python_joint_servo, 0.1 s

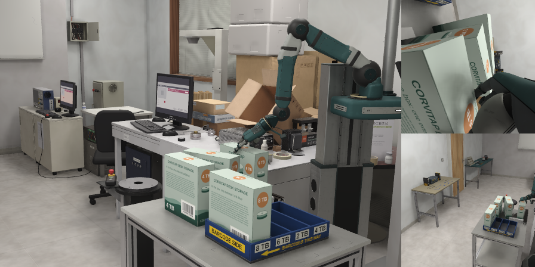R joints 103 53 124 -48 -53, -74 -493 231, -55 -27 -79, 44 -90 0, 49, tips 15 2 125, 16 89 126, 6 43 67. Torso joints 856. Base. Camera 1886 -1033 696, -97 17 -19, 17 99 1
arm.servo_j([1.802, 0.916, 2.167, -0.833, -0.917])
arm.gripper.move(0.049)
arm.move_thumb(0.015, 0.002, 0.125)
arm.move_index(0.016, 0.089, 0.126)
arm.move_middle(0.006, 0.043, 0.067)
torso.move(0.856)
base.move(0.000, 0.000, 0.000)

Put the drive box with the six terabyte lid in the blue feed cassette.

arm.servo_j([1.802, 0.890, 2.183, -0.823, -0.919])
arm.gripper.move(0.035)
arm.move_thumb(0.018, 0.044, 0.119)
arm.move_index(0.019, 0.049, 0.118)
arm.move_middle(0.006, 0.043, 0.064)
base.move(0.000, 0.000, -0.001)
